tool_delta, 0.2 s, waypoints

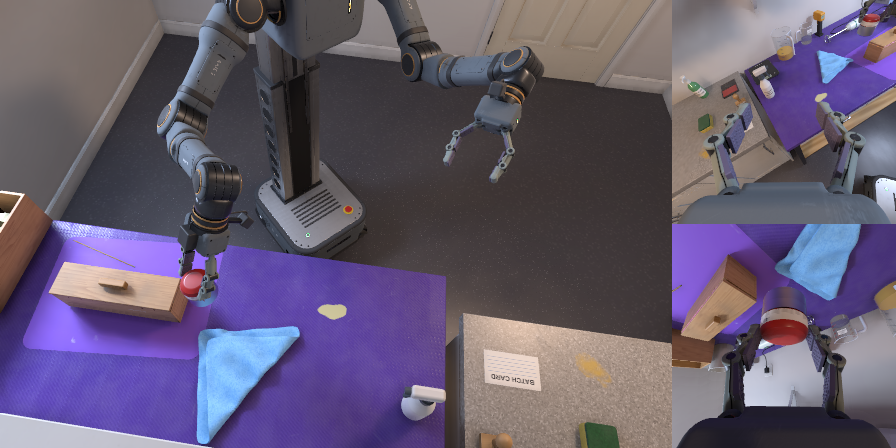R -252 781 326, -31 85 -42, 66 -12 -74, 61. L 289 654 519, -45 42 -79, -80 21 57, 84. Camera 1011, 3 86 51, 100 -3 0

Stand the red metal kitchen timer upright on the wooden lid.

R467445531516497510490 L500500500500500500500
